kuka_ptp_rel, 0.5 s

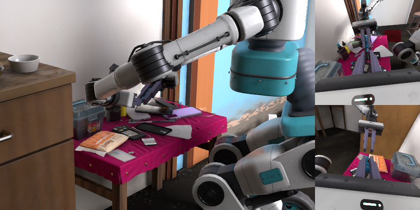R joints 37 46 -69 92 -43 35 -94, 447 -24 136, 15 94 -31, 99 -15 -1, 13. L joints 66 40 -98 74 -21 54 -110, 456 35 147, -14 -92 -37, -99 16 0, 18. Torso joints 89. Base. Camera -95 1618 706, 27 -91 -32, -96 -29 2

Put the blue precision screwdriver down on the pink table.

R: GRIP(0.0)
L: PTP_REL {A1 -2.04, A2 -2.30, A3 0.69, A4 -0.98, A5 0.13, A6 -1.74, A7 -0.85}
